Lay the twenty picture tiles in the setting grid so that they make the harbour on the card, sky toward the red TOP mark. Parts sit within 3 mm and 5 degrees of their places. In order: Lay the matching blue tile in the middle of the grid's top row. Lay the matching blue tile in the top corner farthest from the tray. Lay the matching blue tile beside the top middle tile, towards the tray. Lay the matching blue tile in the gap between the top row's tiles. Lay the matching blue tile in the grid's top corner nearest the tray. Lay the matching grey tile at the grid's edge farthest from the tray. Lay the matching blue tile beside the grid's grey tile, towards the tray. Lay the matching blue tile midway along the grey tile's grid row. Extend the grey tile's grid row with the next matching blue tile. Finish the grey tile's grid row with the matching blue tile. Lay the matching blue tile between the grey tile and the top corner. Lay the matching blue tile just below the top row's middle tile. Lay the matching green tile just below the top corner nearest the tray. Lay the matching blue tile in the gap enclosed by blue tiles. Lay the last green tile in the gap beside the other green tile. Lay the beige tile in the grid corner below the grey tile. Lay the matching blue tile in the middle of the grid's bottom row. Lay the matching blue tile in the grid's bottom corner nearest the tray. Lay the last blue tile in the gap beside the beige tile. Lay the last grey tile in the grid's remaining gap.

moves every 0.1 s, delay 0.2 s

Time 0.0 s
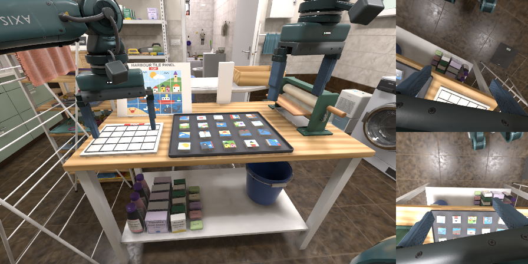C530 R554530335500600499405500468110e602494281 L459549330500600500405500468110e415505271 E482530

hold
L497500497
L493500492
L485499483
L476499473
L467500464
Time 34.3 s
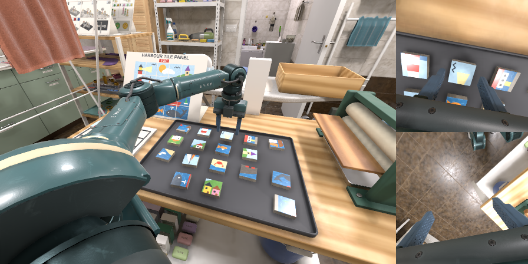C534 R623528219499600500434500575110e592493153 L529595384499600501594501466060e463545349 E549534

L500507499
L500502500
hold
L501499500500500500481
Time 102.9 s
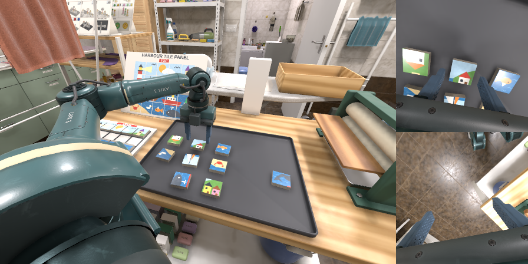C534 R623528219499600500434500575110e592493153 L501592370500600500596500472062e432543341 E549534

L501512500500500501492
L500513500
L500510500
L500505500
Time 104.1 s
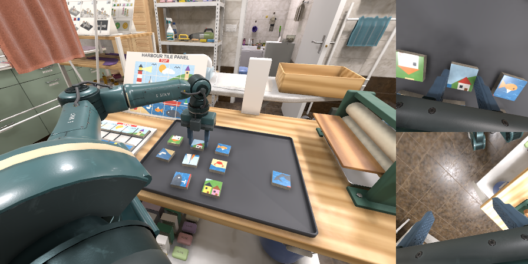C534 R623528219499600500434500575110e592493153 L501597370499600500596501472047e432544341 E549534

L497491500
L492481501
L478476503
L462477505
L448484507
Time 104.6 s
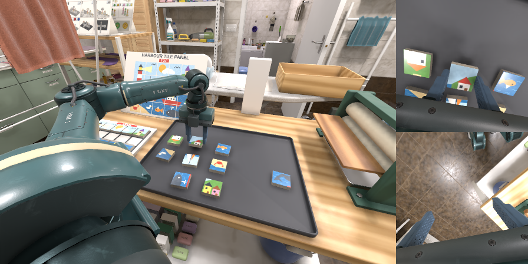C534 R623528219499600500434500575110e592493153 L497591370499600500596501472047e429543339 E549534

L441491508
L439497508500500500500
L439499509
L439499509e472502471
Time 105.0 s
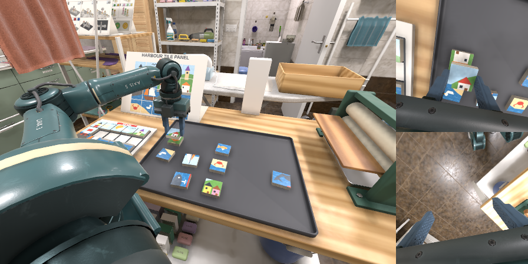C534 R623528219499600500434500575110e592493153 L473586373500600500596500472047e414543328 E549534

L439500509500501500500e476503472
L439502508e479502474
L440503508e483501477
L439505509e486501480
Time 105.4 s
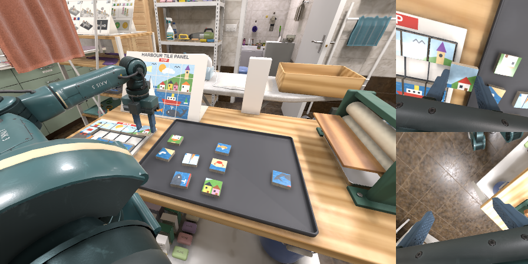C534 R623528219499600500434500575110e592493153 L447586377500600500596500471047e404543316 E549534

L441506509e490501483
L450507507e493501488
L461506505
L475503504
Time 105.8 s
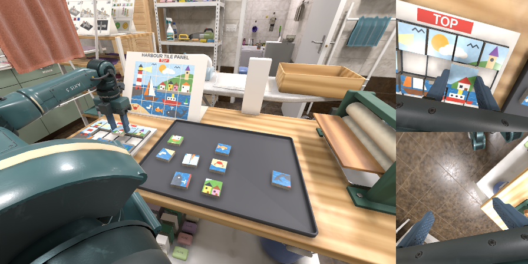C534 R623528219499600500434500575110e592493153 L422589380500600500596499471047e400544310 E549534

L486501503
L494500501
hold
hold
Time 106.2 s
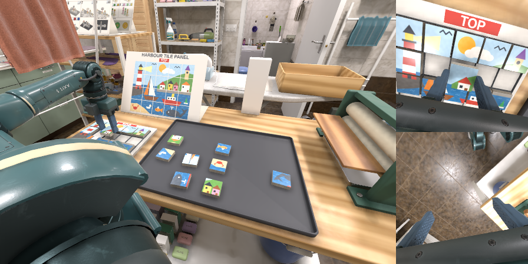C534 R623528219499600500434500575110e592493153 L415590381500600500596500471047e399543308 E549534

hold
hold
hold
L501500500
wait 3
L500505500
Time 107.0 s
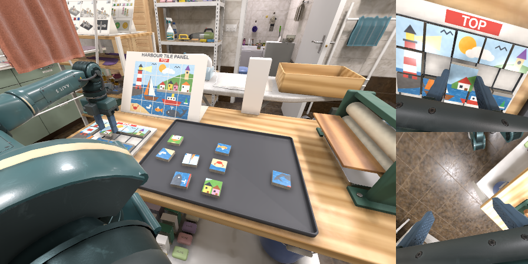C534 R623528219499600500434500575110e592493153 L415590381500600500596500471047e399543308 E549534

L500509499499500501500
L500511499
L500510500
L500507500
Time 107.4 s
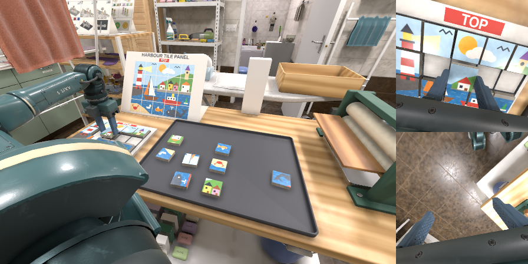C534 R623528219499600500434500575110e592493153 L415593381499600499596501471047e399543309 E549534

L500505500500500500510
L500502500500500500507
hold
hold
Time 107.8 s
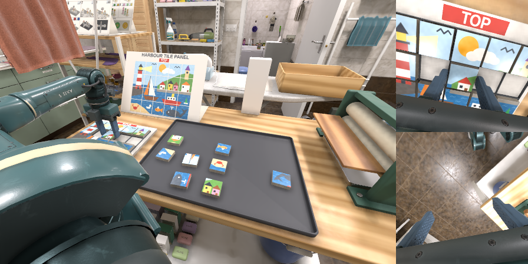C534 R623528219499600500434500575110e592493153 L415595381499600499596501471054e399543309 E549534

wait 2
L500493500
L501487500500501500508
L504483499500505500500
L508484499500511500500
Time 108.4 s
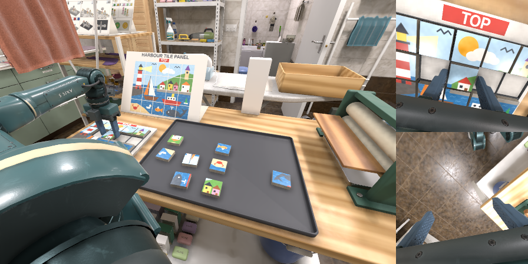C534 R623528219499600500434500575110e592493153 L415593381499600499596501471054e399543309 E549534

L515487499500522500500e502501505
L523491499500532500500e503503506
L529495498500540500500e504502507
L532498497500545500500e505500508
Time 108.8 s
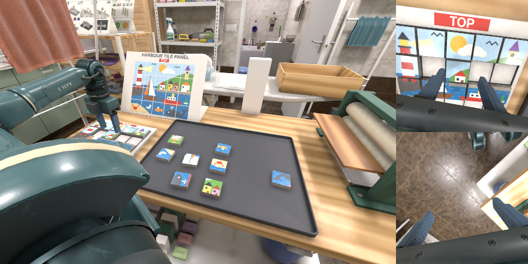C534 R623528219499600500434500575110e592493153 L420587381499600499586500449062e400543310 E549534

L534499497500548499500e505500509
L534500497500548499500e506500510
L534500497500548499500e507500511
L535500498500548499500e509500513
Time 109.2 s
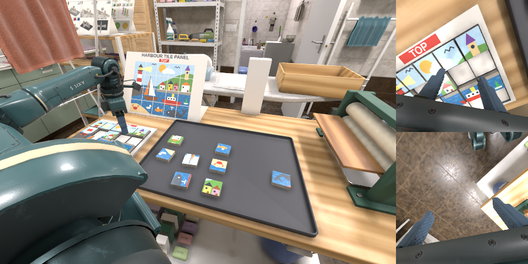C534 R623528219499600500434500575110e592493153 L433586379499600500536500407062e402543314 E549534

L534500498500547500500e510500513
L534500497500548500500
L533500497500548500500
L533500497500548499500
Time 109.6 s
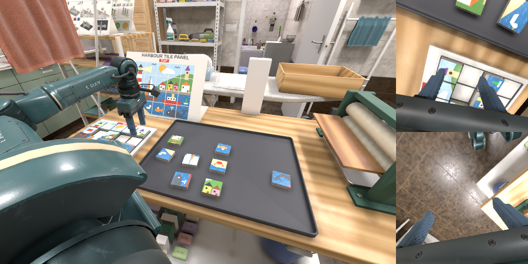C534 R623528219499600500434500575110e592493153 L448586379499600500466500406062e406543319 E549534

L534502497500548499500
L534504497500548500500
L534508498500548500500
L533511498500546499500
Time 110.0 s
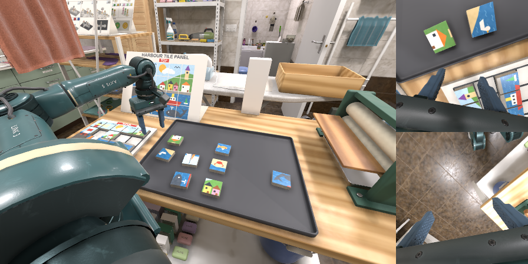C534 R623528219499600500434500575110e592493153 L463587377500600500413500451062e412542326 E549534

L528511498500540499500
L522509498501532500500
L514505499501520500500
L508502499500511500500
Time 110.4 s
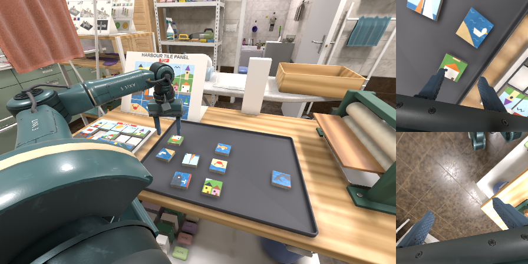C534 R623528219499600500434500575110e592493153 L476591377500600500401500513062e418543331 E549534

hold
hold
hold
hold
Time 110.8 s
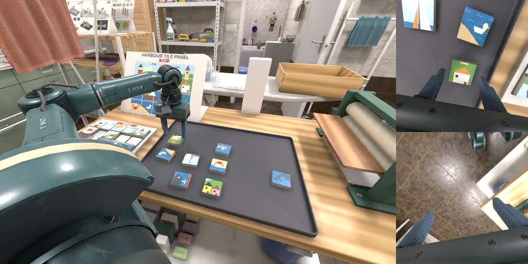C534 R623528219499600500434500575110e592493153 L479592376500600500404500527062e419543332 E549534

L500506500
L500512500500500500492
L500513500
L500510500
L500506500
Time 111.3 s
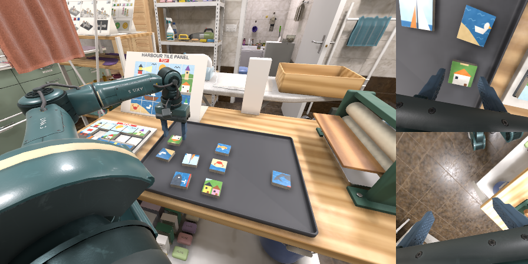C534 R623528219499600500434500575110e592493153 L479595376500600500404500527056e419543332 E549534

hold
hold
L500500500500500499481
hold
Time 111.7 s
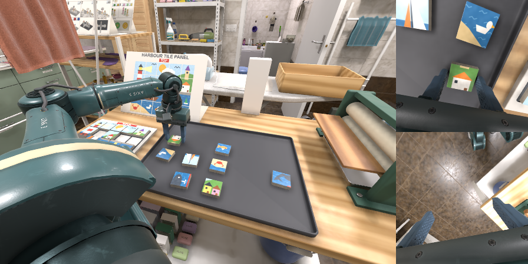C534 R623528219499600500434500575110e592493153 L479597376500600500404500527054e419543332 E549534

L500500500500500500500
hold
hold
hold
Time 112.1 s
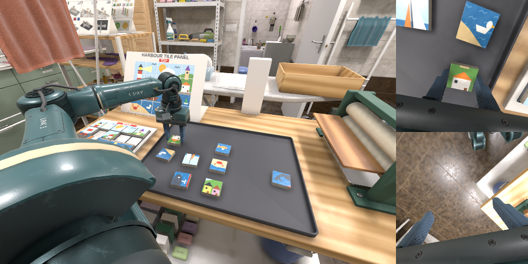C534 R623528219499600500434500575110e592493153 L479597376500600500404500527047e418543332 E549534

L499491500500498500500
L498481500500494500500
L492476500500482500500
L486478499500470500500
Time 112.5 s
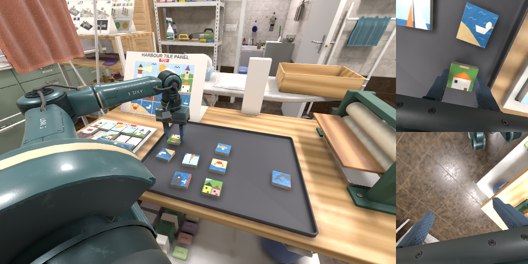C534 R623528219499600500434500575110e592493153 L479593376500600500403500523047e418543332 E549534

L482484499500459500500
L480491498499453500500
Re500500499 L479496498499451500500e488502489
L479499498499451500500e488504489
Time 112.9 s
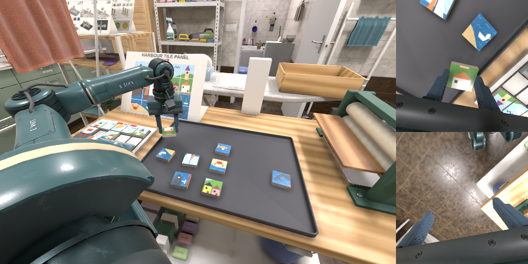C534 R623528219499600500434500575110e592493153 L471586376500600500405500468047e414542328 E549534

L479500499500451500500
L478500498500452500500
L479499499500452500500
L479500499499450500500
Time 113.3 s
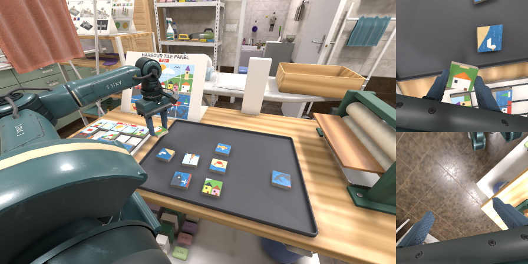C534 R623528219499600500434500575110e592493153 L462586375500600501450501413047e409543323 E549534

L479500499499451500500e490501489
L479500498500451500500e490502488
L478501498500451500500e491502488
L479503498499452500500e491501488
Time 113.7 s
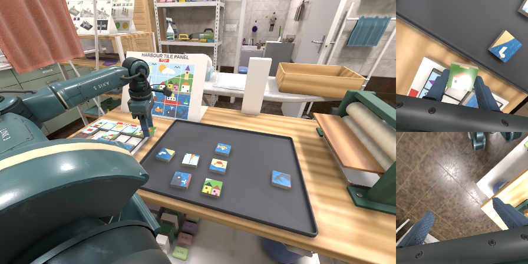C534 R623528219499600500434500575110e592493153 L454586375500600500512500401047e406543319 E549534

L479505499499452500500e492500488
L480507499500452500500e492500488
L482507499500459500500e493500490
L486506499500468500500e495500492
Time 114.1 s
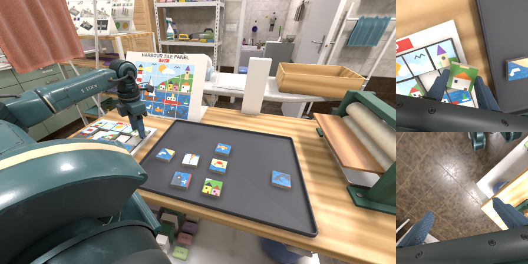C534 R623528219499600500434500575110e592493153 L444588374500600500580500440047e401543313 E549534

L491503499500479500500
L495501500500488500500
hold
hold
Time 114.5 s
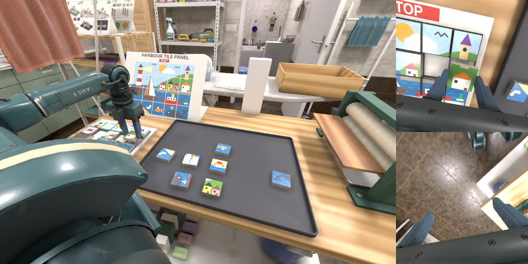C534 R623528219499600500434500575110e592493153 L440590373500600500595500470047e400543310 E549534

hold
L500505500500500501500
L500509500
L500511500499499501500
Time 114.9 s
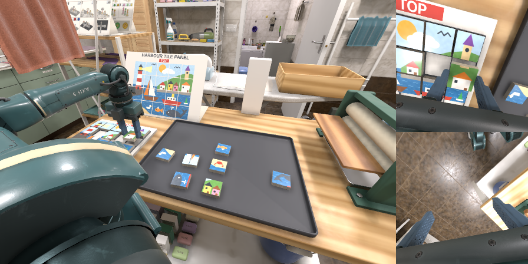C534 R623528219499600500434500575110e592493153 L440591374500600500596500471047e400543310 E549534

L500510500
L501507501500500500500
L500505500500500500510
L500502500500500500507
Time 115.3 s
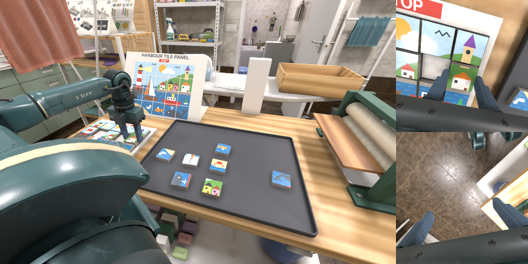C534 R623528219499600500434500575110e592493153 L440595374499600500596501472047e400543311 E549534

hold
hold
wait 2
L500494500
L501487499500501500508
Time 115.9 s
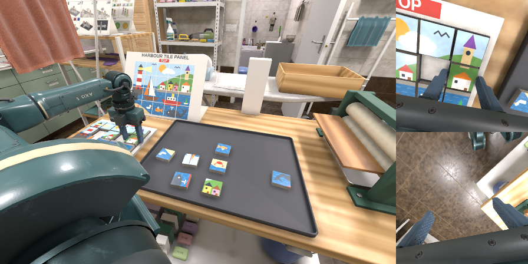C534 R623528219499600500434500575110e592493153 L440595374499600500596501472054e400543311 E549534

L506483497500505500500
L512484494500510500500
L524487489500519500500e503503507
L536491484500528500500e506504510
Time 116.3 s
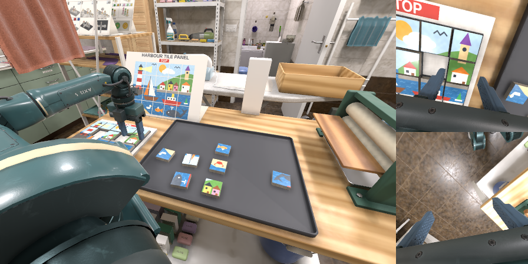C534 R623528219499600500434500575110e592493153 L442589372499600500594501465062e400542311 E549534

L546494479500535500500
L551498476500539500500
L554501475500542499500
L554504475499542499500
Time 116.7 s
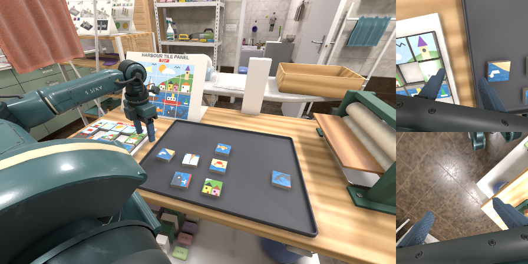C534 R623528219499600500434500575110e592493153 L460586364499600501566501425062e404543317 E549534

L554508475499542500500
L553511476500541499500
L544511480500534499500
L534509484500526499500
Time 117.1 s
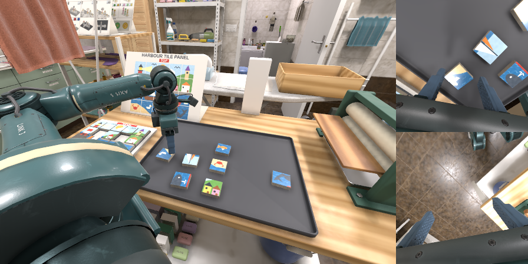C534 R623528219499600500434500575110e592493153 L483589354499600500510501401062e414543328 E549534

L522506490500517500500
L513502494500510500500
hold
hold
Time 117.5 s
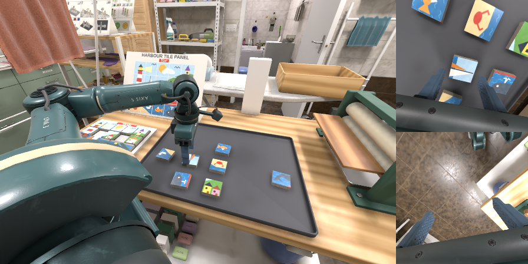C534 R623528219499600500434500575110e592493153 L494592349499600501481500402062e421543334 E549534

L500500501
hold
hold
hold
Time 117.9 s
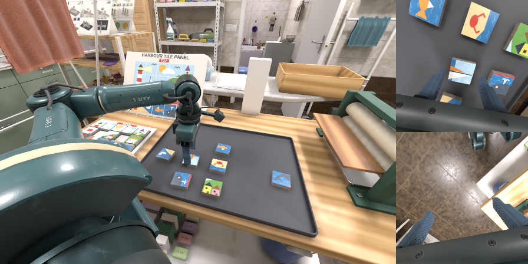C534 R623528219499600500434500575110e592493153 L495592349500600500481500402062e421543334 E549534

L501505500
L501510501499500500492
L501512501
L501509500
L500505500
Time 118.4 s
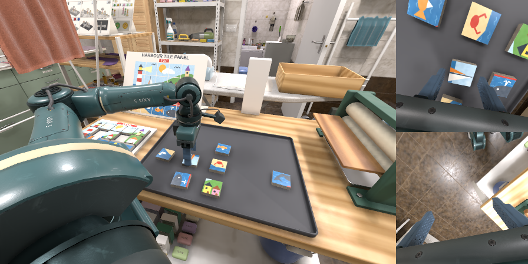C534 R623528219499600500434500575110e592493153 L495594349500600500481500402058e422543334 E549534

hold
L500500500
L500500500500500500481
hold
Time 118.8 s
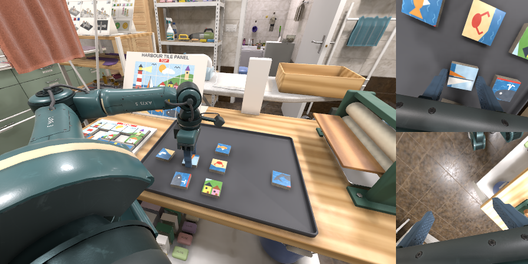C534 R623528219499600500434500575110e592493153 L495597349500600500481500402054e422544334 E549534

L500500500
hold
hold
hold
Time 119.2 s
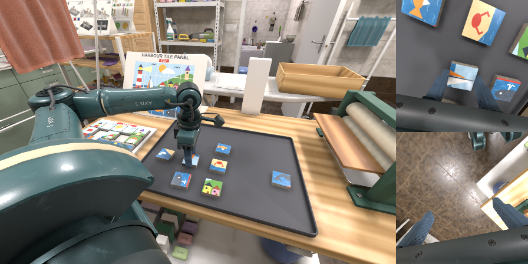C534 R623528219499600500434500575110e592493153 L495597349500600500481499402047e422544334 E549534

L498491501500498500500
L493481503500494500500
L479477508500480500500
L464481514500466500500
L452486519500454500500e469500473
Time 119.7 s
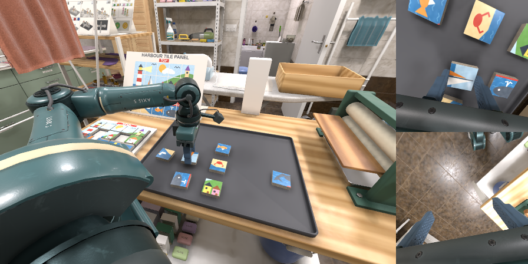C534 R623528219499600500434500575110e592493153 L493592350500600500488500401047e419543332 E549534

L446492521500449500500e470502470
L443497522500447501500e473502470
L442499522500446501500e477501472
L443500522500446500500e481501474
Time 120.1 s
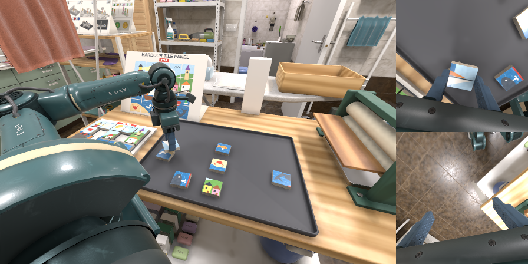C534 R623528219499600500434500575110e592493153 L472586358501600500554499416047e406543320 E549534

L444500522500447500500e486501478
L443500523500446501500e489500482
L443500523500446501500e492500486
L443501522500446500500e495499490
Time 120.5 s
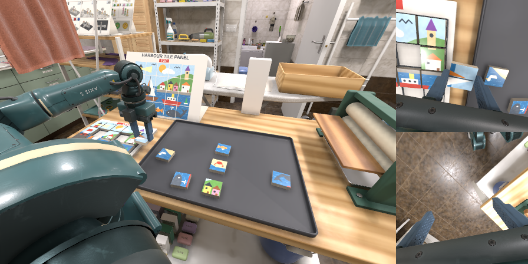C534 R623528219499600500434500575110e592493153 L447586367501600500598499480047e400544310 E549534

L444502522500447500500e497499494
L443504523500446501500e500499499
L445506523500447501500e502499504
L454506519500456500500e504499508
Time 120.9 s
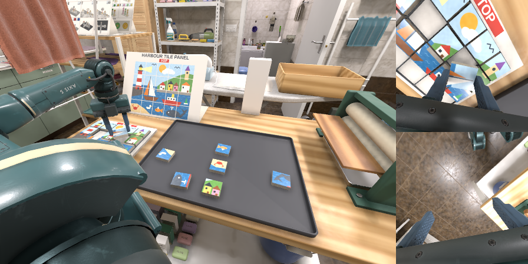C534 R623528219499600500434500575110e592493153 L423587377501600500583500556047e398543307 E549534

L463505515500465500500e504499507
L477503510500477501500e503500506
L488501506500488501500
hold
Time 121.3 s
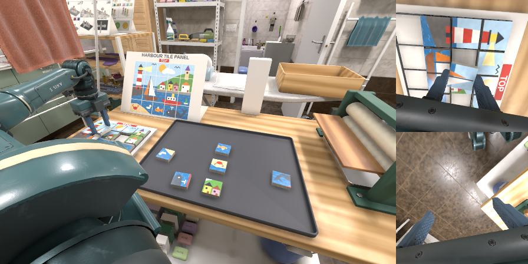C534 R623528219499600500434500575110e592493153 L404589384501600500535500594047e400543310 E549534

L499500501
hold
hold
L501504500500500501500
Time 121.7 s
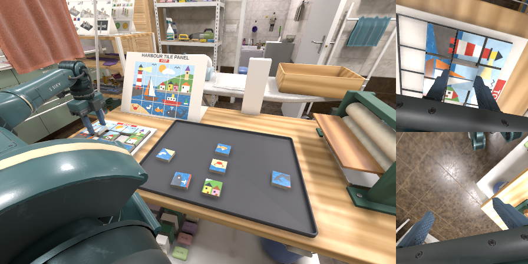C534 R623528219499600500434500575110e592493153 L402590385500600500529500596047e400543310 E549534

L501508500
L500509500
L500508500
L500506500
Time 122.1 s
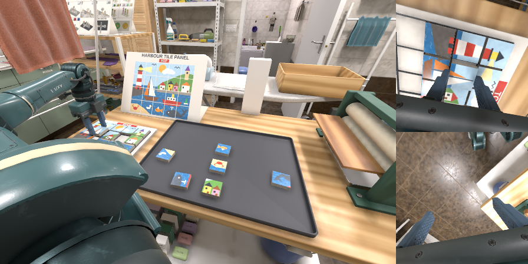C534 R623528219499600500434500575110e592493153 L402592385499600500529501596047e400543310 E549534

L500503500
hold
hold
L500501500500500500510
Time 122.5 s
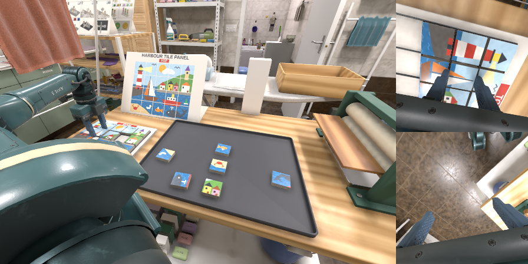C534 R623528219499600500434500575110e592493153 L402594385499600500529500596047e400543310 E549534

L500501500500500500507
hold
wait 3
L500494500
L501487499500501500508
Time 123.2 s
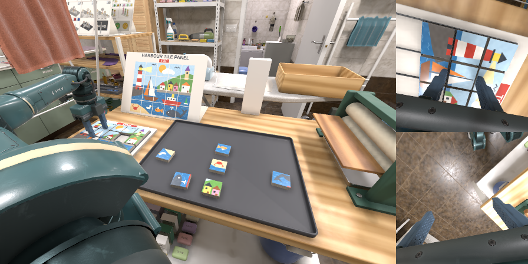C534 R623528219499600500434500575110e592493153 L402594385499600500529500596054e400543310 E549534

L506485496500505500500
L513487492500511500500
L526490485500521500500
L539493477500532500500e493503488
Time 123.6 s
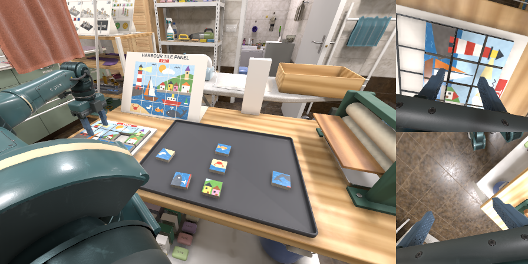C534 R623528219499600500434500575110e592493153 L404589384499600500534501594062e399543309 E549534

L549496471500541500500e493505486
L554498468500546500500e494504489
L558500465499549500500e497502494
L558500465499549499500e500501499
